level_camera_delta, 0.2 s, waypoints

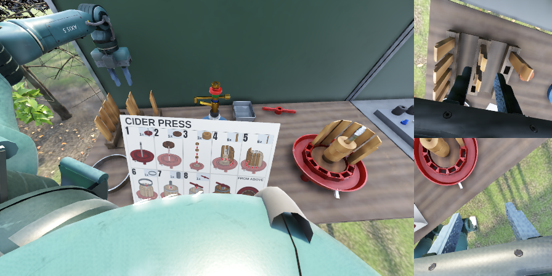R 478 224 65, 10 96 25, 93 0 -37, 66. L -337 326 563, -1 100 0, 99 1 11, 36. Base. Head 22 50. Camera 535, 0 77 64, 100 0 0

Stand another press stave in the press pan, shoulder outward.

R500500500 L501513500 B500500500 E500500
